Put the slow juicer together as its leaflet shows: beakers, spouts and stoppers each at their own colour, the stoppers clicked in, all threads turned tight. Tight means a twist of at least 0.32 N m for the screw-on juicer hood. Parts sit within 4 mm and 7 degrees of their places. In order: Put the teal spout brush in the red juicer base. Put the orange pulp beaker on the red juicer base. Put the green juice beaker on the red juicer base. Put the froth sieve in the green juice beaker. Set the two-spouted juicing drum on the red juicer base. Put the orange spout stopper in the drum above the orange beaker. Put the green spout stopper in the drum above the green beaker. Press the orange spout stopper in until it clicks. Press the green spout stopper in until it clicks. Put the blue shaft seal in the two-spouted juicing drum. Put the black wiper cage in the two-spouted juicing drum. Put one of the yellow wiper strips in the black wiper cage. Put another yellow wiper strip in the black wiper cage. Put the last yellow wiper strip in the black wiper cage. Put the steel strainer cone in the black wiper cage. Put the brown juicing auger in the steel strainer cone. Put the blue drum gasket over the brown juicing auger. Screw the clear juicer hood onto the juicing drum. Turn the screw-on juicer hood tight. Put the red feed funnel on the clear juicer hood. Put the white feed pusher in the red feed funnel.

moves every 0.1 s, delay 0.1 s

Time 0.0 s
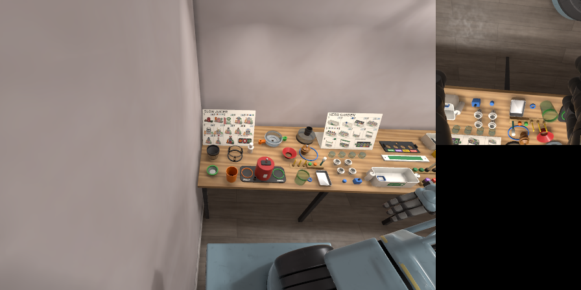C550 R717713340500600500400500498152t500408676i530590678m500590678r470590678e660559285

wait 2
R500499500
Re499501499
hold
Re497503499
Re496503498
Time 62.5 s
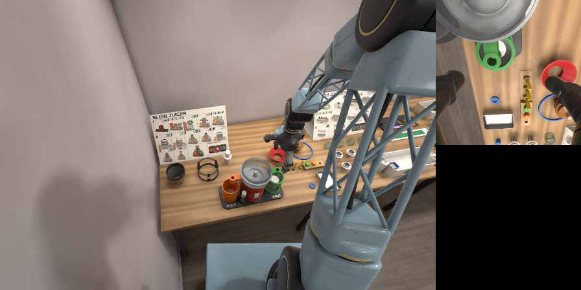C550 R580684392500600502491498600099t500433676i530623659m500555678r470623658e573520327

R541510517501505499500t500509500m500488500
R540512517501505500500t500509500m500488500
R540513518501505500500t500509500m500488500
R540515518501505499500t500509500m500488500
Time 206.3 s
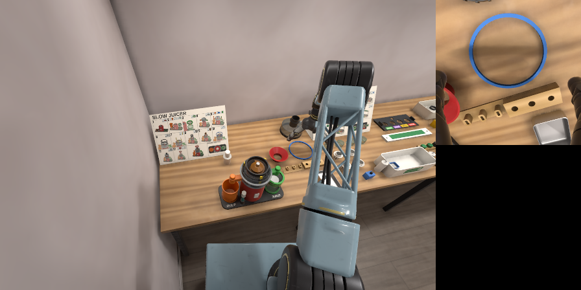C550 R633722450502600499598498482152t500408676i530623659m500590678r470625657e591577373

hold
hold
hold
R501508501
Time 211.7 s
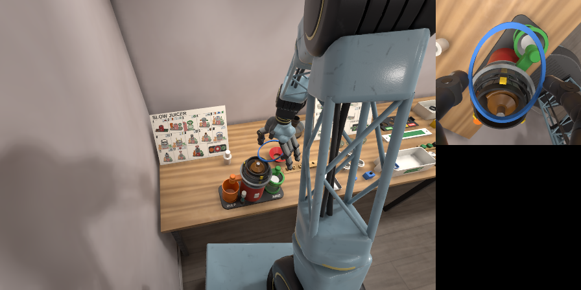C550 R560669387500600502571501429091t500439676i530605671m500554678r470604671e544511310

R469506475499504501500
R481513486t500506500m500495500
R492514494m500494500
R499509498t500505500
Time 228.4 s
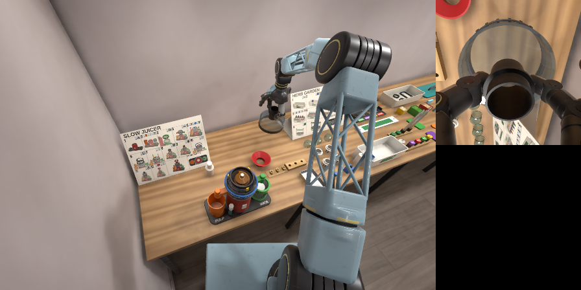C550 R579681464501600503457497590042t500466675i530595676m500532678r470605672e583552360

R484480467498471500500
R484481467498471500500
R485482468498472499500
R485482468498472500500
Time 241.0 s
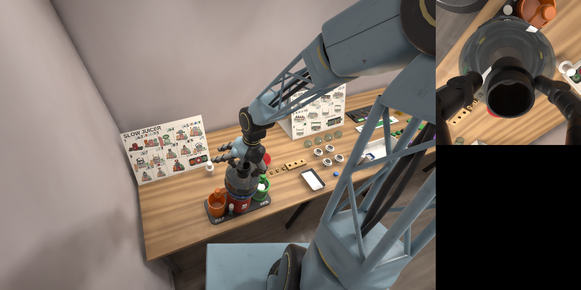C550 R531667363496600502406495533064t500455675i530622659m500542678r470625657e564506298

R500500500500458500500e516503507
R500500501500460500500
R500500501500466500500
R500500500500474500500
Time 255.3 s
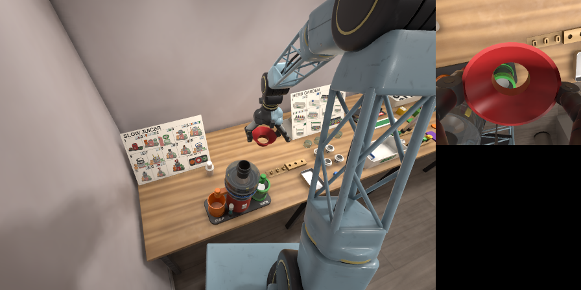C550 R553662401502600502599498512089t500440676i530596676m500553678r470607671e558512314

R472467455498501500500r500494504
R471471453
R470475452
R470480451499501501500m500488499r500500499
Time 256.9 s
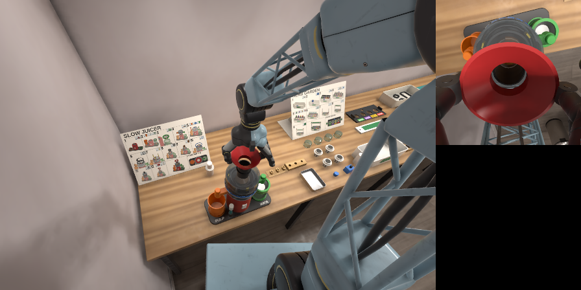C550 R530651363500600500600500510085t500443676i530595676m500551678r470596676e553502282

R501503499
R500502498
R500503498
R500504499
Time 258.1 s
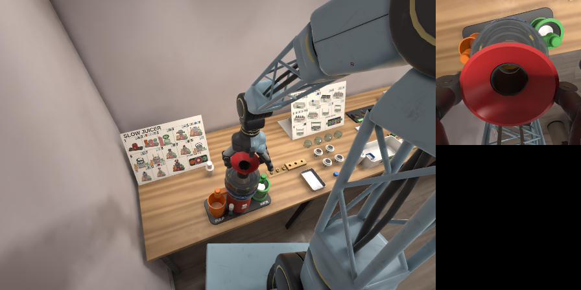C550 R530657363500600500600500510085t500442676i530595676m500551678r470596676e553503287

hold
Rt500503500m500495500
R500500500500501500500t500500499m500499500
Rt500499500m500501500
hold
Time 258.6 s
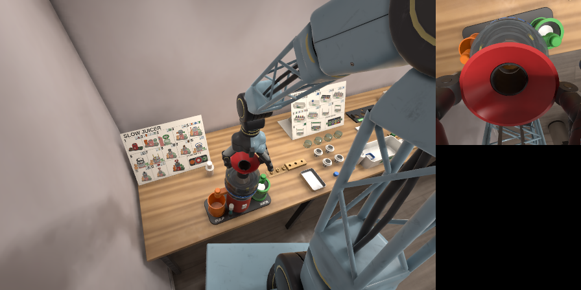C550 R530657363500600500600500509087t500441675i530595676m500552678r470596676e553503287

Rt500499501m500501500
Rt500499501
Rt500494501i500502499m500505500r500502499
Rt500484501i500515492m500513500r500515492
Rt500480500i500522487m500518500r500517490
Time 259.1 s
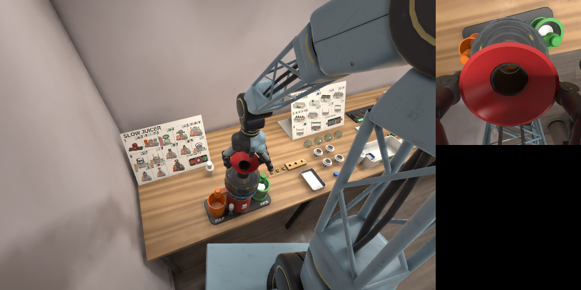C550 R530657363500600500600500509095t500437677i530596676m500555678r470597676e553503287

Ri500522486m500515500r500516490
Ri500514489m500508500r500511492
R500499500t500497499i500509493r500511491
R500493500500499500500i500505495r500509493
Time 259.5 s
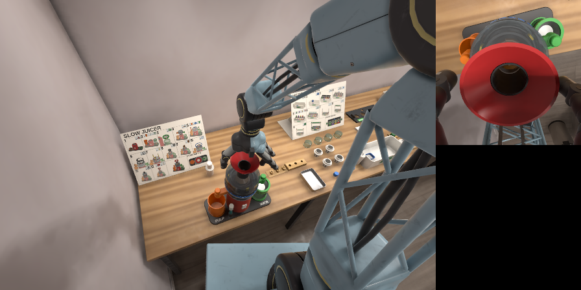C550 R530657363500600500600500509129t500419677i530619661m500572678r470617664e553503287

R500485500t500501499i500504497
R501478499t500502500r500503497
R501476499t500502500i500501499
R500485500t500503500r500503497
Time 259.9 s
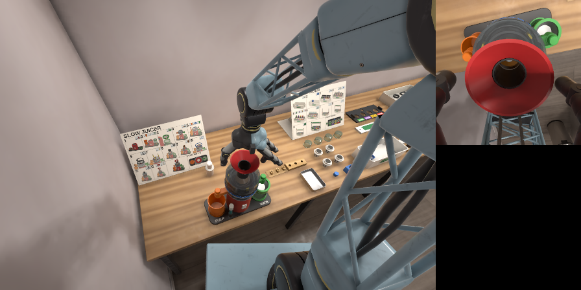C550 R530650363500600501600500510128t500421676i530625657m500572678r470622659e553502279

R500495501t500503500
Rt500503500i500504497
Rt500503500
R500498500t500501500i500503497m500498500r500503497
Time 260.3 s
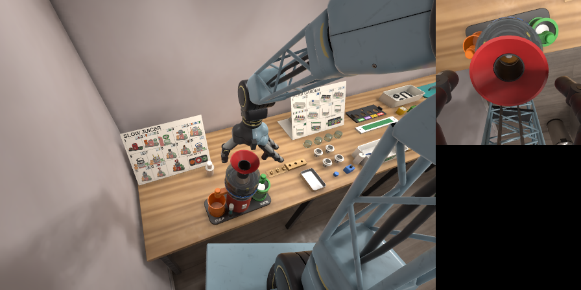C550 R530648363500600500600500510124t500424676i530623659m500572678r470622659e554502278

R498490502t500504500m500495500
R496482505t500507500m500491500
R486483516t500510500m500490500r500503497
R476492529t500510500m500489500
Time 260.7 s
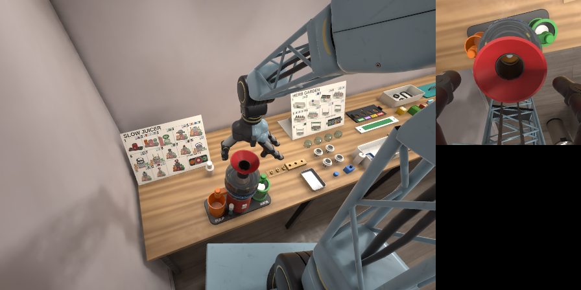C550 R529642365500600501600500510113t500429676i530625657m500566678r470621660e553502278

R470509538500499499500t500508500m500489500
R469522539t500506500m500488500
R470528537500499499500t500506500m500488500
R470531536501499499500t500507500m500488500
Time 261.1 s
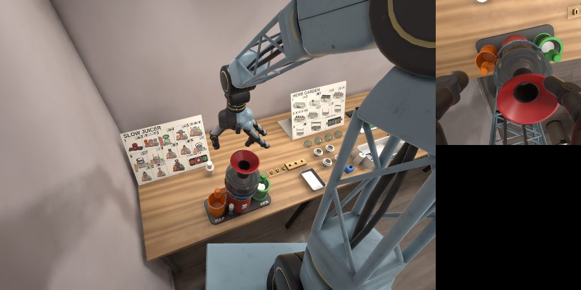C550 R516647380501600500599499511091t500438676i530625657m500552678r470621661e548507299

R471533535501499499500t500509500m500488500
R472535533501499499500t500509500m500488500e485523550
R474538532501499499500t500509500m500490500
R476541530501499499500t500509500m500495500
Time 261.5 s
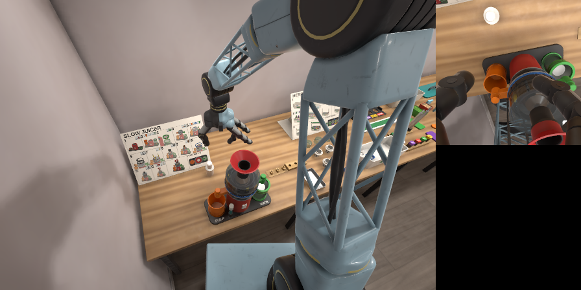C550 R503662395504600500599496512068t500446676i530625657m500538678r470621661e541517322

R478544526t500510500m500496500
R481548521502499500500t500512500m500498500
R488551515t500512500
R493553510t500507498i500498502m500488497r500503497
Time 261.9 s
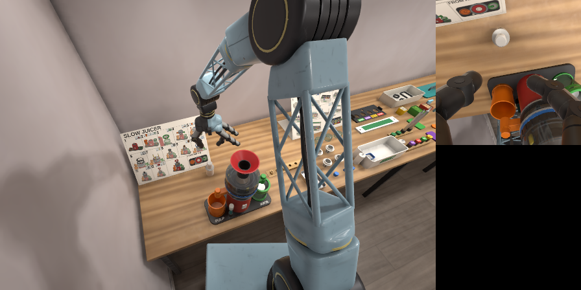C550 R494681405505600500599495514052t500458676i530625657m500533678r470621661e532530339

R497550505t500501499i500501500m500499500r500504496
R500544501501500500500t500502500m500502501e489524523
R501532499r500503497
R500520499t500503500i500499500
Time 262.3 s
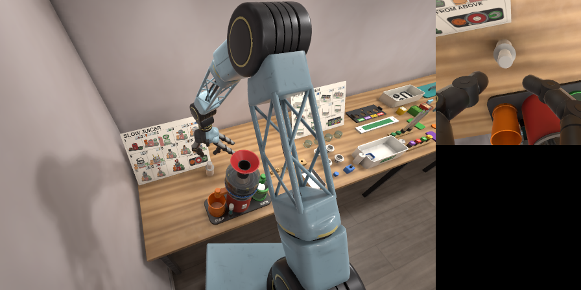C550 R493702407505600500599495514045t500462676i530625657m500531678r470620661e526541349

R500509500t500502500m500501500r500503497
Ri500502498r500503497
R501500500r500506494
hold
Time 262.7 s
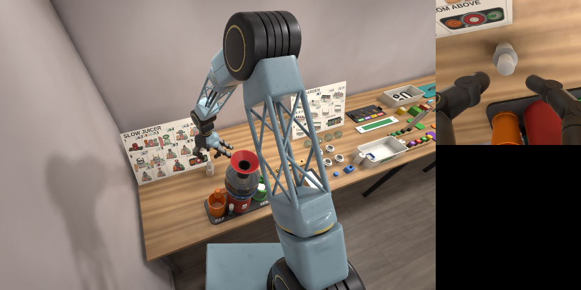C550 R493706407505600501599495514045t500465676i530621660m500533678r470618663e525542350

R500501499
R500509499
R500519498
R499526498
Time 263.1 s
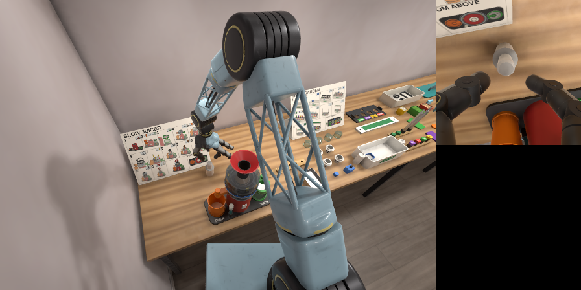C550 R493708407505600501599495514045t500465676i530623658m500533678r470619662e524544352

R500528498
R500522499
R500514500
R500506500
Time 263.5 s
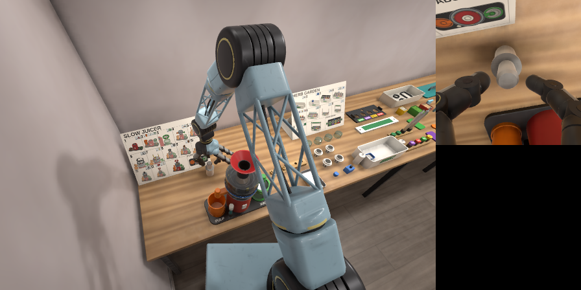C550 R493719406505600500599495514045t500465676i530623658m500533678r470619662e521550355

hold
hold
hold
Rt500503500i500502498m500496500
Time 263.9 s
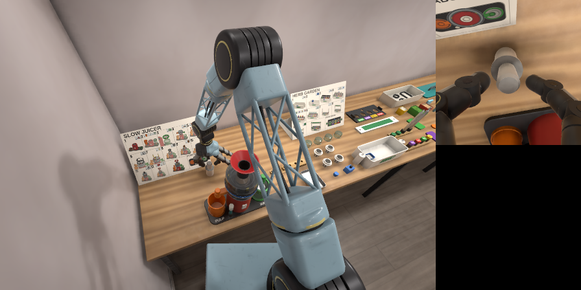C550 R493720406505600501599495514045t500465676i530623658m500533678r470619662e521550356

Rt500505500m500494500
hold
Rt500505500i500502498m500494500
Rt500505500m500494500
Rm500494500
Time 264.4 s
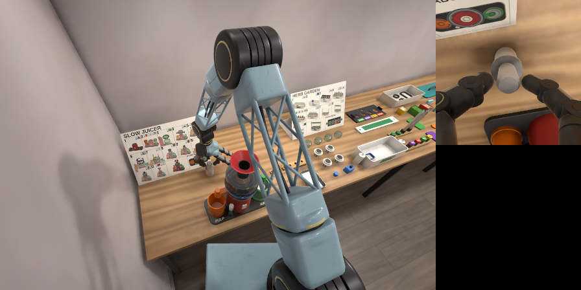C550 R493720406505600501599495514032t500470676i530622659m500526678r470619662e521550356

Rt500504500m500494500
Rt500504500m500499499
Rt500503499i500502498m500494498r500505495
Rt500508498i500499501m500486495r500502498
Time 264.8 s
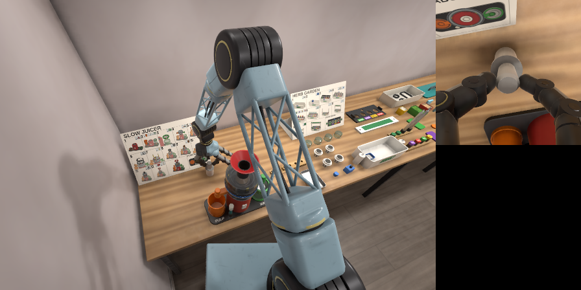C550 R493720406505600501599495514026t500473676i530622660m500523678r470619662e521550356

Rt500512495i500495504m500478491r500498501
Rt500513495i500492506m500478491r500495504
Rt500514495i500491506m500478491r500495504
R500498500i500492506r500497502
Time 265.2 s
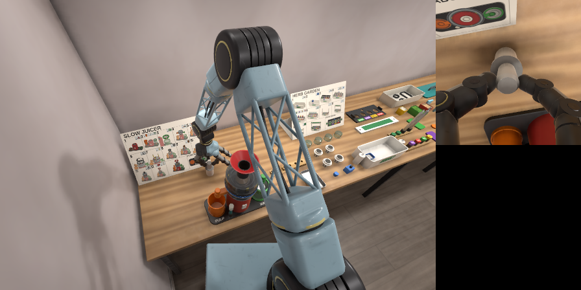C550 R493720406505600501599495514023t500474675i530614666m500521678r470611668e521551356

R500490500i500492505r500498502
R500479500i500492505r500498501e510487492
R500466500r500498501e514479486
R500455500i500494503
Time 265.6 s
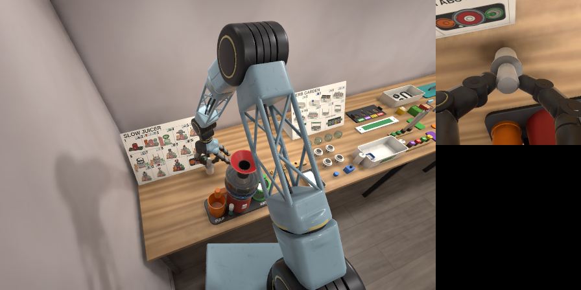C550 R493711406505600501599495514023t500474675i530605672m500521678r470606671e524545352

R501447500i500494503
R500442499
R500440500i500495502
R500440500e517472472
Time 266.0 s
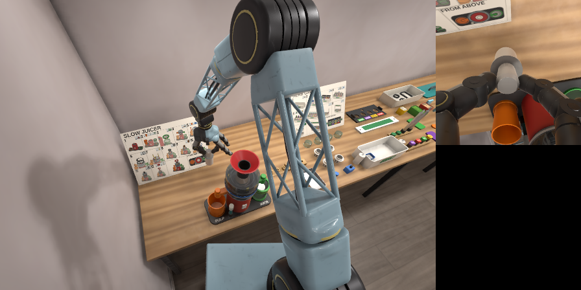C550 R493687406505600502599495514023t500474675i530599675m500521678r470603674e530531339

R501440500i500496502
R501440500
R502440498
R504441495
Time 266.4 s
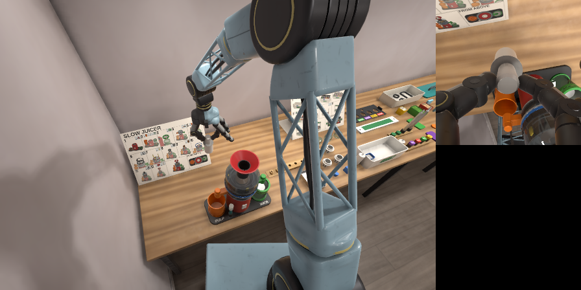C550 R493661406505600502599495514023t500474675i530595676m500521678r470603674e536520326

R511444488499501500500
R517447480
R523453473499501500500
R527458468499501500500
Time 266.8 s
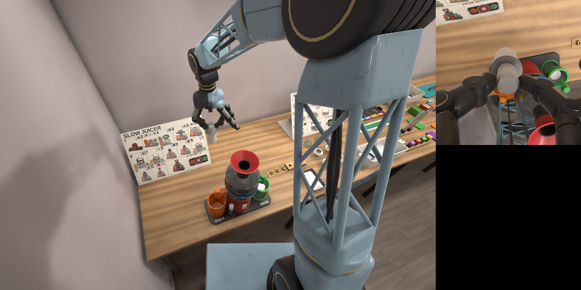C550 R500638398504600502599495512023t500474675i530595677m500521678r470603674e543510308

R531464464
R533468461499501500500
R535473459
R536478458499501499500
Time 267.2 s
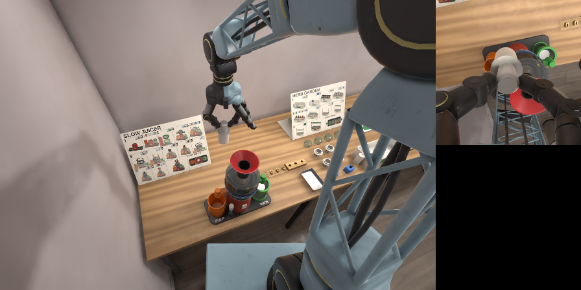C550 R514624382504600502599496511023t500474675i530595677m500521678r470603674e551503284

R537488457
R536501459
R528517469
R517529481
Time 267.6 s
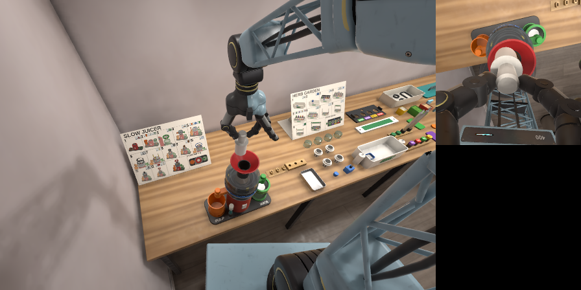C550 R529624366504600502599496511023t500474675i530595677m500521678r470603674e554501266

R508528492
R503518497
R501508499
hold
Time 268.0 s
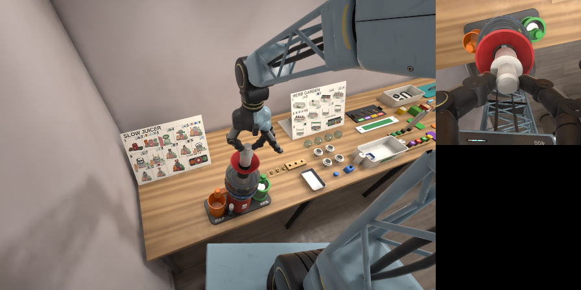C550 R531633363505600501599495511023t500474675i530595677m500521678r470603674e554501268

hold
R500499500500501500500
hold
hold
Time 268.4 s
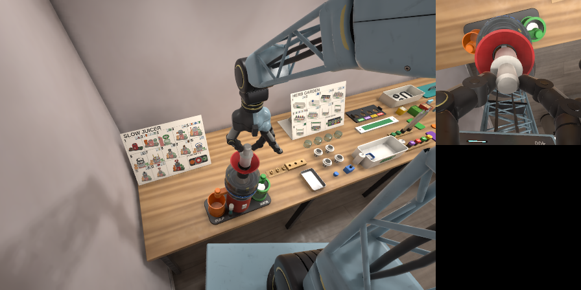C550 R531633363505600501599495510023t500474675i530595677m500521678r470603674e554501269

R499504500500500501500
R499507500
R500506499
R500503499
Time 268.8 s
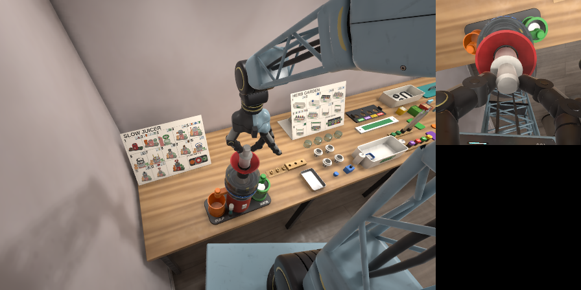C550 R531635363504600501599496510023t500474675i530595677m500521678r470603674e554501270

R500502499
R500503499
R500504500
R500505500
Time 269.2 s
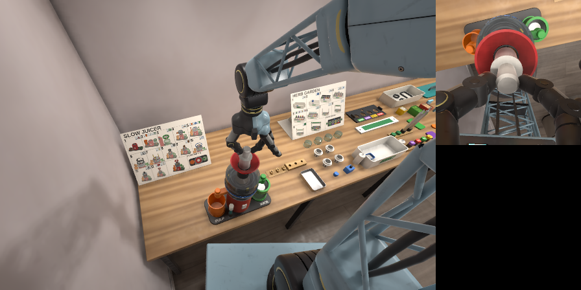C550 R531636363504600501599496510023t500474675i530595677m500521678r470603674e554501270

R500509500
R500514500
R500517500
R500518500
